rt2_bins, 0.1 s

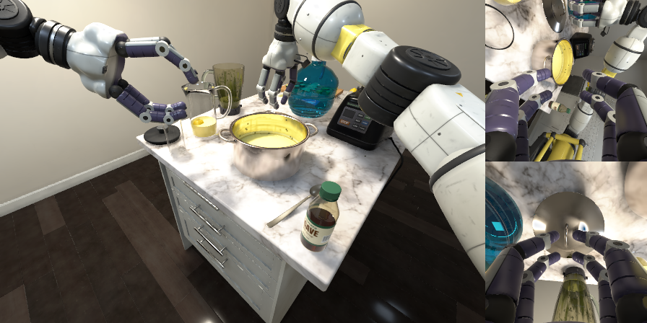R 1012 -295 118, 18 2 -98, -61 79 -10, 28, tips 29 -27 234, 29 27 235, -29 27 235, -29 -27 235. L 724 54 252, 7 -90 -44, 3 -44 90, 70, tips 29 48 234, 29 -48 234, -29 -48 235, -29 48 234. Camera 163 -14 416, 80 -13 -58, -16 -99 0

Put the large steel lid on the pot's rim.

0 129 128 122 128 128 128 226 128 126 128 128 130 127 128 130 127 128 126 127 128 128 128 128 128 128 167 128 128 128 128 128 128 128 128 128 128 128 128
